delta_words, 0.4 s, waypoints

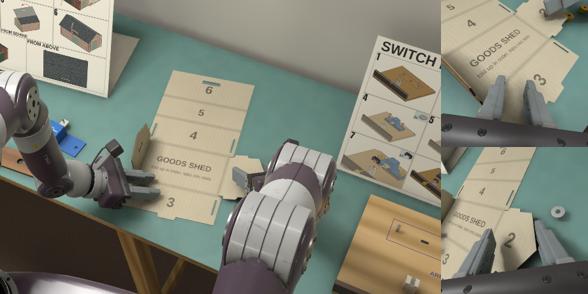R 35 1190 713, -41 61 68, 91 29 29, 59. L -178 1202 691, 73 63 26, 34 1 -94, 29. Base. Camera 2082, -2 84 55, 100 3 0

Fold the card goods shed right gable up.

R left 27 up 45 away 8 tipaway 1 tipright 4 close 9 L right 1 down 11 near 2 tipnear 1 tipleft 1 B500500500
